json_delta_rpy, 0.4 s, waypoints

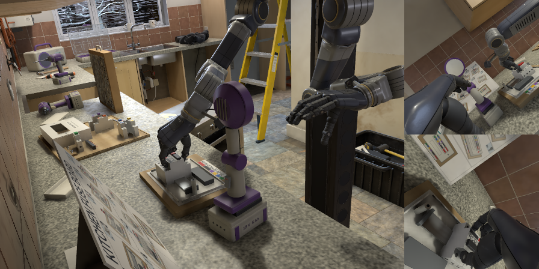R 572 48 989, 0 -33 -94, 100 1 -1, 24, tips 15 19 125, 16 71 125, 6 45 62, -10 43 56, -22 42 50. L 317 310 1090, 62 -17 -77, -74 21 -64, 96, tips 15 12 123, 21 -106 124, 4 -106 125, -13 -107 122, -28 -104 102. Base. Camera 878 855 1402, -42 -83 -37, -87 48 -10

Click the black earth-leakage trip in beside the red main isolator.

{"right": {"position": {"x": 0.6, "y": -0.8, "z": 1.8}, "rotation": {"roll": 0.0, "pitch": -0.2, "yaw": 0.1}, "grip": 0.10, "thumb": {"thumb_x": 2.6, "thumb_y": 32.6, "thumb_z": -9.3}, "index": {"index_x": 2.9, "index_y": -28.6, "index_z": -9.9}, "middle": {"middle_x": 0.0, "middle_y": 0.0, "middle_z": -0.1}, "ring": {"ring_x": -0.2, "ring_y": 0.2, "ring_z": -0.1}, "little": {"little_x": 0.4, "little_y": 0.0, "little_z": -0.1}}, "left": {"position": {"x": -0.6, "y": 0.1, "z": 0.3}}, "base": {"forward": 0.0, "left": 0.1, "turn_left": 0.0}}
